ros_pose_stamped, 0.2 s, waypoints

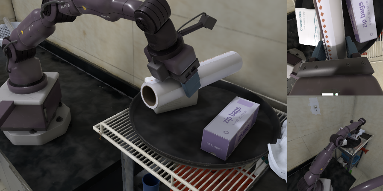R 483 -303 1157, 36 30 -88, 64 -77 0, 56. Camera 409 -832 1447, -1 85 -52, 100 1 0
pose: {position: {x: 0.4834, y: -0.3033, z: 1.1569}, orientation: {x: -0.913, y: -0.329, z: -0.228, w: 0.081}}
gripper: {position: 0.0563}

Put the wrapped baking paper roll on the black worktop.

pose: {position: {x: 0.4753, y: -0.2882, z: 1.1569}, orientation: {x: -0.902, y: -0.354, z: -0.229, w: 0.090}}
gripper: {position: 0.0503}
